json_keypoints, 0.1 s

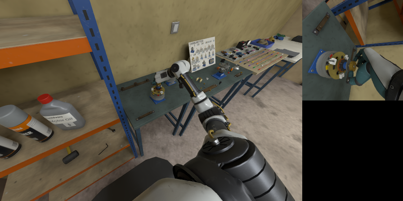R 551 -407 148, 52 -16 -84, 29 96 -1, 22, tips 16 21 107, 17 73 108, 6 43 74, -10 41 66, -22 39 60. Base. Head -31 46. Camera 74 -48 611, 57 -36 -73, -52 -85 1
{"arm": {"points": [488.6, -387.4, 248.9, 545.1, -427.3, 148.6, 557.4, -387.0, 148.4], "thumb": [16.4, 21.0, 106.7], "index": [16.5, 72.6, 107.8], "middle": [6.5, 43.5, 74.2], "ring": [-9.8, 40.6, 66.4], "little": [-21.6, 39.0, 59.7]}, "base": [0.0, 0.0, 0.000], "head": [-0.549, 0.798]}

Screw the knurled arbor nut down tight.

{"arm": {"points": [474.7, -415.2, 239.6, 557.0, -424.7, 150.2, 551.3, -383.4, 150.4], "thumb": [16.5, 21.0, 106.7], "index": [16.9, 72.6, 107.9], "middle": [6.5, 43.6, 73.7], "ring": [-9.8, 40.6, 65.9], "little": [-21.4, 38.8, 59.7]}, "base": [-0.1, 0.1, 0.000]}
